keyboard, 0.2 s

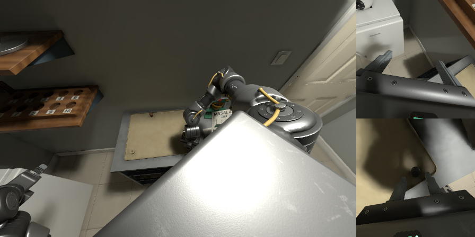R 74 759 325, 0 100 0, 95 0 -30, 46. L -547 474 67, -61 69 38, 54 0 84, 110. Base. Head -41 54. Camera 812, 0 81 59, 100 0 0

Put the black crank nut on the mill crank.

R> d1 f1
